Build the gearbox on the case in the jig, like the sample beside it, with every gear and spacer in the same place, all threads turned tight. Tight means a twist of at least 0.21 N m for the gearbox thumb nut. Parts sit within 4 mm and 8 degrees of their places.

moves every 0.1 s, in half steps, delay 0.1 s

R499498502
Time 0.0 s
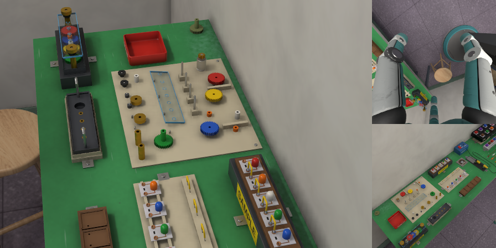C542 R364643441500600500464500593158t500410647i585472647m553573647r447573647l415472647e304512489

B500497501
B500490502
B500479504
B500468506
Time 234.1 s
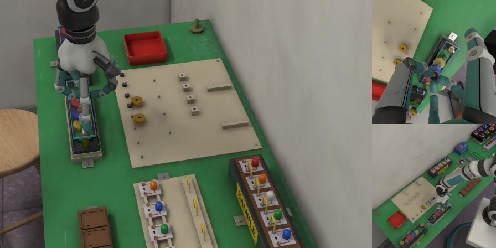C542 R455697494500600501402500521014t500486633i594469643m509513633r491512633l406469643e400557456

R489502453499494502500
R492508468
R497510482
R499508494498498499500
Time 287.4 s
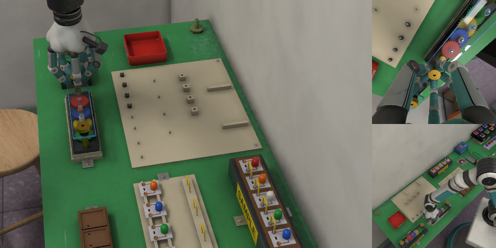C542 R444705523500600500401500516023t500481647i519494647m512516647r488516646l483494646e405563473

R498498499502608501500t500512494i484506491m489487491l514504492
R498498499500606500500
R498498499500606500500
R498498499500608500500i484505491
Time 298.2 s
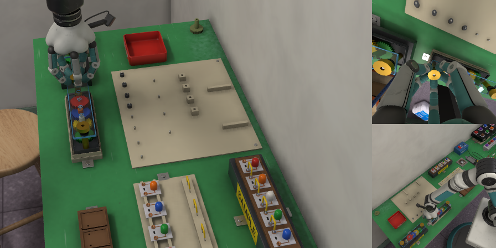C542 R444706523500600500466500406023t500481646i518494647m512516647r488515647l482494646e405563474

hold
Ri488506493m492490494l512501494
R500498497t500506497i490505494m493492495r507493495l510501495
Rt500502500i496502499m498497499r502497499l503500499
R500498497500498500500t500499500i501500500m501500500r500500501l499500500
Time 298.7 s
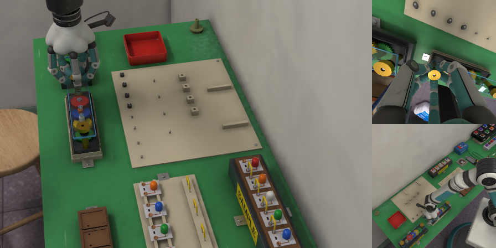C542 R444706523500600500465500406023t500481646i518494647m512516647r489516647l482494646e405563474

Rm501500500r500501500
R500500497502494501500t500499499m501501499r500501499
R500500497502472501500i501500500m501501500l500499500
R500498497500446500500t500497500i503499500m502502500r498502500l497499500
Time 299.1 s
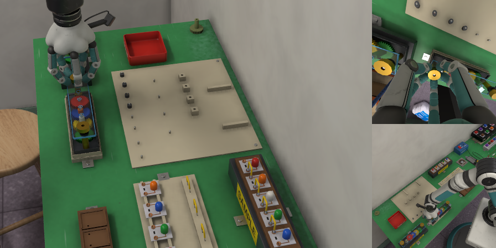C542 R444706523500600500469500405027t500479646i520494648m513518647r487517647l480494646e405563474

R500498497500422500500t500495500i507497499m503504500r497505500l494498500
R498498499500404500500t500495501i506498499r497505500
R500498497500396500500i503499500m501502500r498503500
R500498497500392500500i501500500
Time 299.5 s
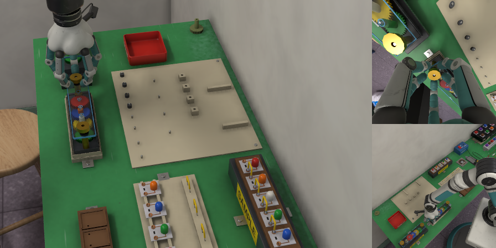C542 R444706524500600500540500408037t500474646i526492647m516521647r484522647l475492646e405563474

R500498497500392500500
R498498499500394500500
R500498497500394500500
R500498497500394500500
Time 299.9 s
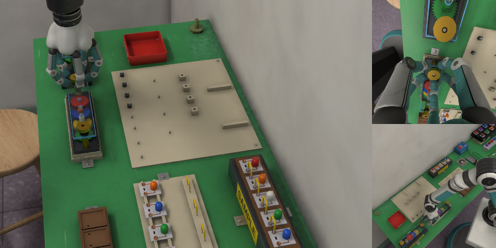C542 R444706524500600500594500465038t500474647i526492647m516521647r484522647l474492646e405563474

R500498497502394501500
R500498497502392501500
R500500497500392500500
R500500497501394498500
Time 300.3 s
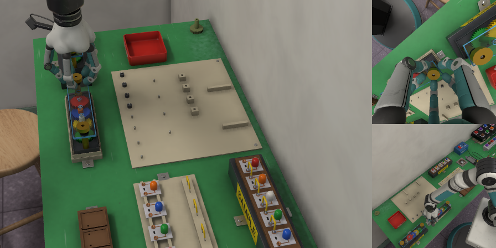C542 R444705523500600500594500534038t500474647i526492647m516521647r484522647l474492646e405563473

R498498499500394500500
R500496497500394500500
R500498497500392500500
R500498497500392500500
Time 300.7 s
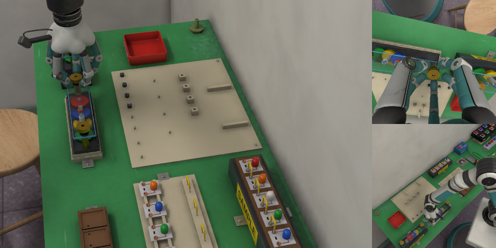C542 R444705523500600500542500591038t500474647i526492647m516521647r484522647l474492646e405563474

R498498499500394500500
R498498499501394498500
R500500497501394498500
R500498497500394500500
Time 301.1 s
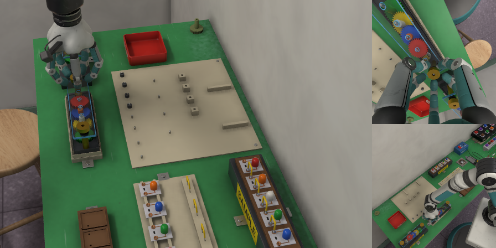C542 R444706524500600500464500593038t500474647i526492647m516521647r484522647l474492646e405563474

R500498497500394500500
R500498497500392500500
R500498497500392500500
R500498497500394500500
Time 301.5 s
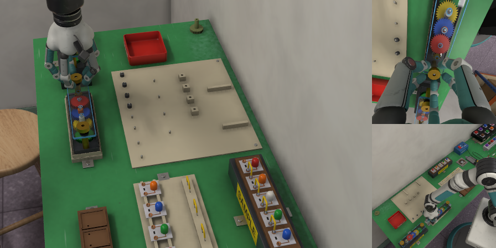C542 R444706524500600500408500538038t500474647i526492647m516521647r484522647l474492646e405563474

R500498497501394498500
R500498497501396498500
R500498497500412500500
R498498499500432500500
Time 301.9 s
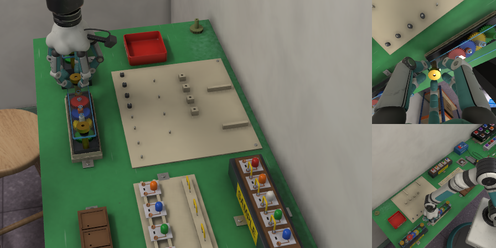C542 R444705523500600500407500463038t500474647i526492647m516521647r484522647l474492646e405563473

R498500499500462500500
R500498497
hold
R500498497
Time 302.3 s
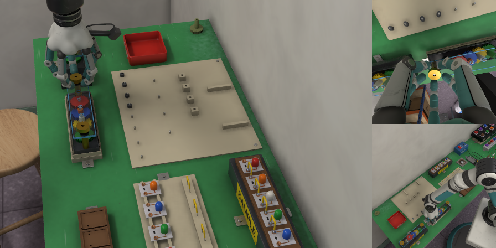C542 R444706524500600500418500442038t500474647i526492647m516521647r484522647l474492646e405563474

Rt500502500i498500500m498498500r501498500l501500500
Rt500505500i495501500m496495500r503496500l504501500
Rt500505500r503496500
R500498497500502500500t500505500i495502500m496495499r503496500l504502500
Rt500505500i495502500m496495499r503495500l505502500
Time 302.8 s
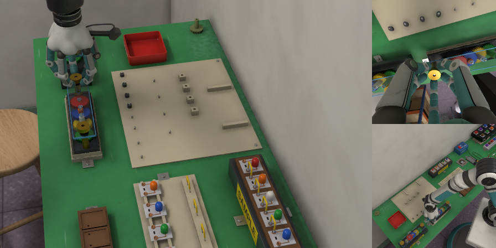C542 R444706523500600500418500443029t500478647i522493647m513518647r486518647l477493646e405563474

Rt500505500i495502500m499499499r503495500
R498498499501506498500t500500499i499500499r502497499l505501500
R498498499500526500500t500505498i494502497m496494497r504495497l505501498
R500500497500550500500t500512494i483505491m489484491r510486491l514504492
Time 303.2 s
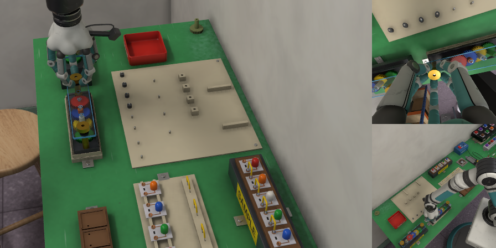C542 R444705523500600500415500447025t500480647i520493647m513517647r488516648l481494647e405563474

R501500498500576500500t500519490i475509485m484478485r514480485l522507486
R500498497500594500500t500515492i480508488m487482488r511483488l517505489
R500498497502600501500i480509487m487482487r511482487l518505488
R498498499501600498500t500517490i478510485m486480485r513480485l520506487
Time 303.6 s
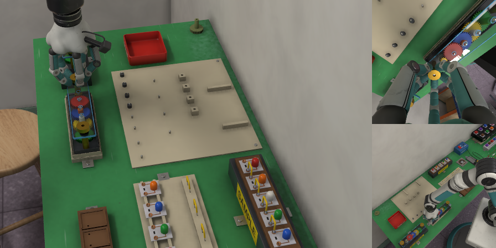C542 R444706523500600500400500503022t500482647i518493647m511516647r490516647l482495646e405563474

R498498499500602500500t500519489i475511483m484478483r514478484l523507485
R498498499500602500500t500520488i474511482m484477482r514477482
R498498499500602500500r514477483
R498498499500602500500
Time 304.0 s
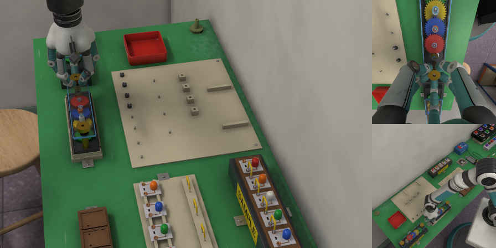C542 R444706523500600500430500571021t500482647i518493647m511515646r489515646l482494646e405563474

R498498499502602501500
R500498500503602500500
R500498500501602498500
R500498500500600500500
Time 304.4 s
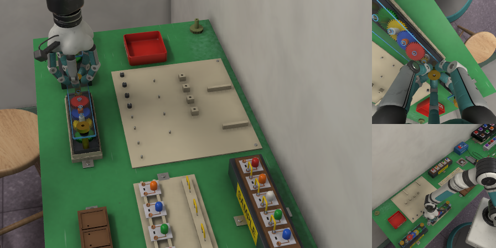C542 R444706523500600500498500600021t500482647i518493647m511515646r489515646l482494646e405563474

R500498500500600500500
R500498500500602500500
R500498500503602500500i475512482m485477483l524508484
R500498500503602500500
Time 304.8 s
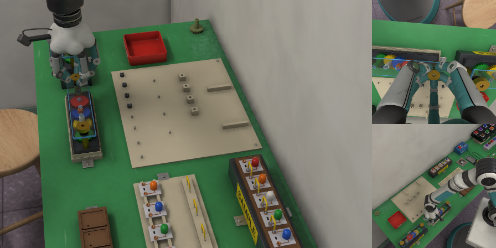C542 R444706523500600500567500574021t500482647i517493646m511515646r489515646l482494646e405563474

R500498500500602500500
R500498500500600500500
R500498500500592500500
R500498500501582498500
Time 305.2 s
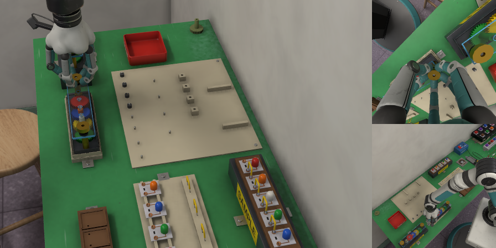C542 R444706523500600500600500501021t500482647i517493646m511515646r490516646l482494646e405563474

R500498500501570498500i476513482
R500498500502558501500i476514482r512475482l524506484
R500498500502548501500
R500496500500538500500i477516483m482479483l524504485
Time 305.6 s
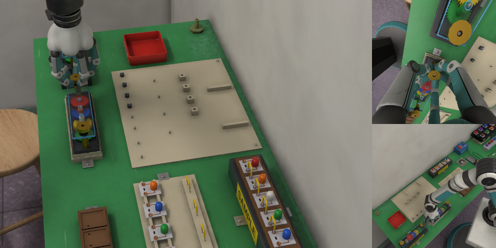C542 R444706523500600500592500461021t500482646i517492646m513514647r491517646l482496646e405563474

R500496500500522500500
Ri477517482r510473482l524503485
hold
Ri477518482m481480483r509473482l524502485
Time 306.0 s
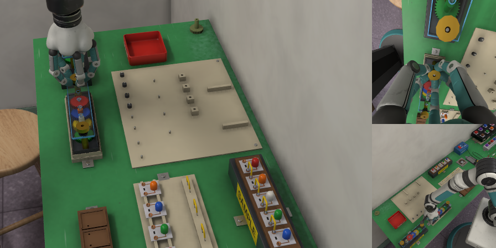C542 R444706523500600500586500449021t500482646i517492646m513514647r491517646l482496646e405563474

hold
Ri478519482
R501498498501508498500
R501498498501522498500
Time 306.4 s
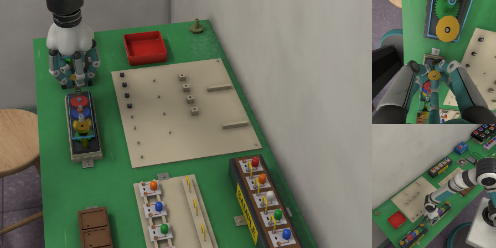C542 R444706523500600500586500449021t500482646i517493646m512515647r490516647l482495646e405563474

R501496498500532500500
R501498498500534500500t501519488r509473482
R500498500500526500500t501520488i476505485l524505485
hold
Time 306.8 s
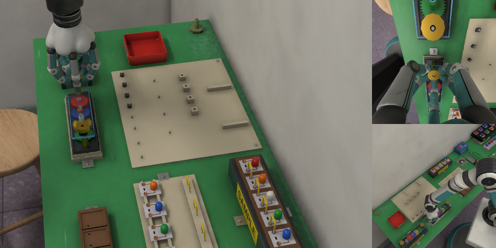C542 R444706523500600500572500431021t500482647i519501645m512514646r490516646l482494646e405563474

Rt501520488i475504485m482480483r510473482l524505485
hold
Rt501519489i476504486m483481485r511475483l523505486
Rt500510495i488502494m491491494r505487493l512503494
Rt500499500i500501500m499500500r500499500l501500500
R500498500502504501500i501500500m500501500r499500500l500499500
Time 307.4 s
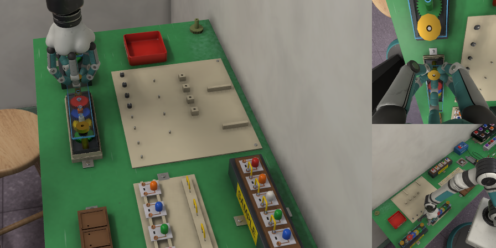C542 R444706523500600500572500430022t500481647i519500646m512514647r490516647l482495646e405563474

Rr499500500l500499500
R500494497500502500500t500500499i501500499m500500499l500499499
R500486497t500499499m501501499r499500499l500499499
R498476496501496498500t500495500i505498500m503504500r497503499l496498499
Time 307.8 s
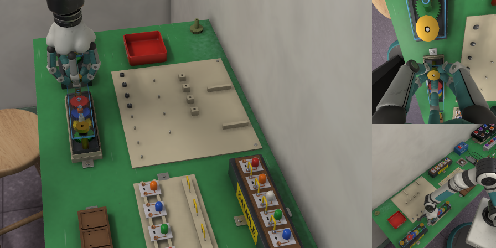C542 R444705524500600500570500429026t500479647i520500646m513516647r489519647l479494647e405563474

R501464493501490498500t500492500i506495501m504506500r495504499l493497500
R501462486500474500500t500495500i505494501m503505500l494498500
R504472480499454502500i502495501m501503500l498499501
R505480475500438500500i501496500
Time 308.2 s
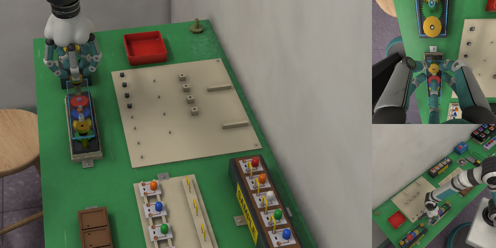C542 R444699522500600500577500436038t500473647i525496646m516521647r485522646l474491646e402560469

R506484474500430500500
R505488471500426500500
R507490469500424500500
R507492469500424500500r500499500
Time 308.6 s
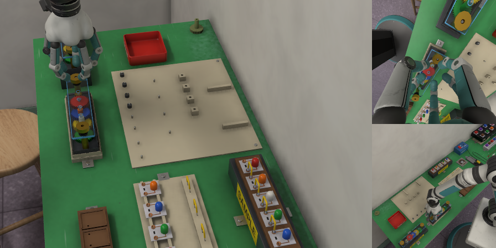C542 R445696517500600500598500481039t500473647i526492646m516522647r484523646l474491647e400559464

R505494471500424500500
R504494470500424500500
R505494468498424499500
R507496469498424499500
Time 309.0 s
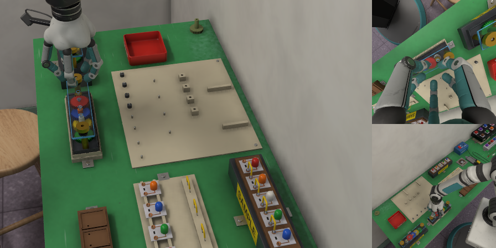C542 R447695511500600501593500537039t500473647i526492646m516522647r483522646l474491647e398557461

R505496471500424500500
R505496471500424500500
R507496469500424500500
R507498469500422500500
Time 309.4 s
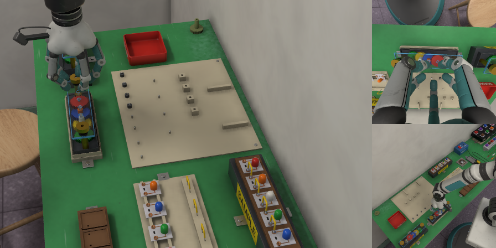C542 R448694505500600500558500582039t500473647i526492646m516522647r484522646l474491647e397557458

R505498471500422500500
R505500471498424499500
R507500469498424499500
R507500469500424500500
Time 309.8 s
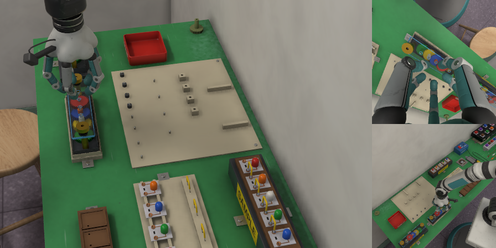C542 R449694499500600500504500600039t500473647i526492646m516522647r484522646l474491647e396556455

R505500471500424500500
R505500471500424500500
R505502471500424500500
R505502471501424498500
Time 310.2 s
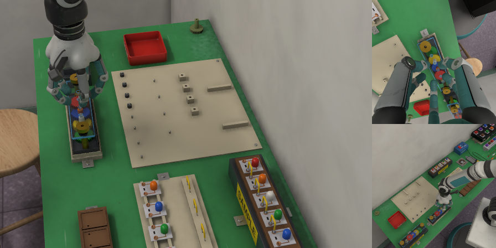C542 R451694493500600500449500586039t500473647i526492646m516522647r484522646l474491647e395556453

R507502469501424498500
R507504469498424499500
R505506471498424499500
R504506473500428500500
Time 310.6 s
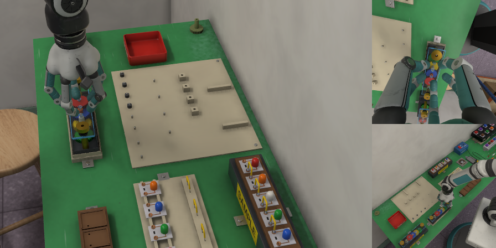C542 R452695487500600500411500545039t500473647i526492646m516522647r484522646l474491647e395556452

R505506475500434500500
R505508478500444500500
R502510481500456500500
R501512486500470500500
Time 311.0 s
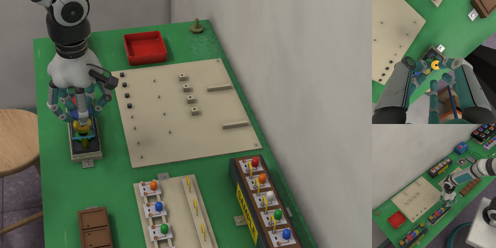C542 R453697482500600500400500497039t500473647i526492646m516522647r484522646l474491647e396556451

R501512493500484500500
R501508498
R501502498
R500500497
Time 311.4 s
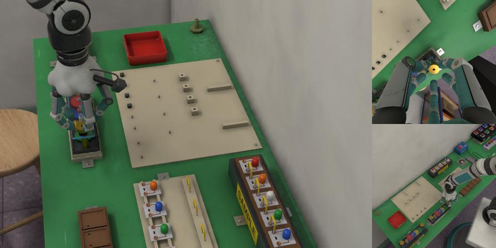C542 R454699480500600500402500483039t500473647i526492646m516522647r484522646l474491647e398556452

hold
hold
R498502499500498500500t500501500i499500500r501500500
R498506499
R498512499
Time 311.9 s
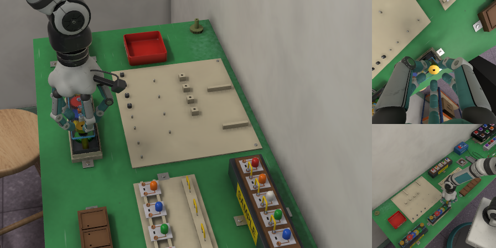C542 R454700480500600500402500482038t500473646i526492646m516522647r484522646l474491647e399556452

R501520498
R501520498
R500514497
R498508499
